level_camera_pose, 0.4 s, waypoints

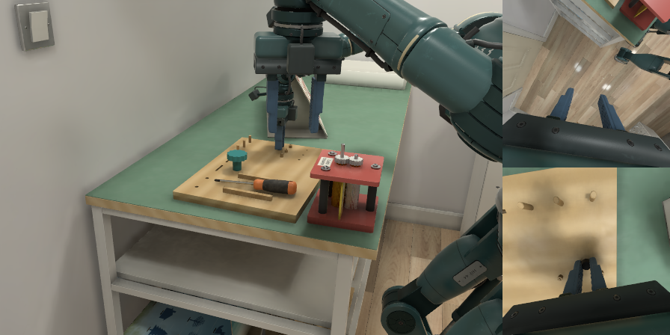R 87 474 1306, 0 100 0, 27 0 96, 15. L 61 203 647, 0 100 1, 100 0 5, 46. Base. Camera 1310, 1 39 92, 100 -1 0
R522618577500600500527500596015 L515551412500600501600500505046 B500500500

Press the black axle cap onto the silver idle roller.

R525609570500600500527500596009
